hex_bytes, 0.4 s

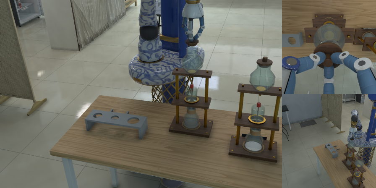R 191 481 1331, 0 100 0, 65 0 -76, 12, tips 0 -15 146, 10 6 146, -13 7 146. Base. Camera 957, -3 49 87, 100 7 0

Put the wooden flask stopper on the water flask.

80381C8AD7FF7E4800FF5800800800800800800800800800800800800
